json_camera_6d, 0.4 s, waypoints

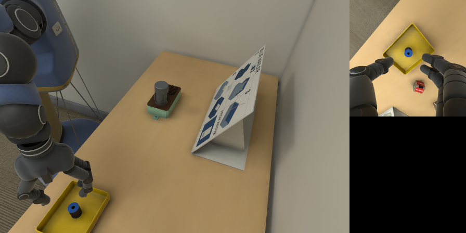R -279 191 593, -4 72 69, 91 -25 32, 65, tips 0 -45 176, 15 43 178, -15 43 178. Base. Camera 686, 5 -72 -69
{"arm": {"position": [-0.279, 0.191, 0.593], "rotation": [-0.406, -0.644, 0.648, 0.913, -0.253, 0.321], "gripper": 0.065, "thumb": [0.000, -0.045, 0.176], "index": [0.015, 0.043, 0.178], "middle": [-0.015, 0.043, 0.178]}, "base": [0.000, 0.000, 0.000]}

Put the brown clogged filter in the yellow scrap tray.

{"arm": {"position": [-0.277, 0.167, 0.569], "rotation": [-0.406, -0.647, 0.645, 0.913, -0.251, 0.322], "gripper": 0.095, "thumb": [0.000, -0.060, 0.176], "index": [0.015, 0.058, 0.178], "middle": [-0.015, 0.058, 0.178]}, "base": [0.000, 0.000, 0.000]}
